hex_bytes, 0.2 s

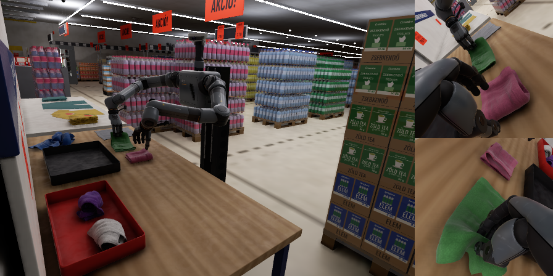R -580 474 1569, -7 99 13, 50 14 -85, 6, tips 18 38 122, 25 60 124, 6 61 124, -13 56 121. L -320 419 1222, -9 99 14, 58 17 -79, 55, tips 17 -11 123, 27 -82 125, 6 -83 125, -16 -83 121. Base. Camera 537, 1 29 96, 100 -4 0

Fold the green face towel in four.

7FE85E7618F4800802FFF8008008008008008008008008008008008008008008008008008006E7800800800800800800800800800800800800800800800
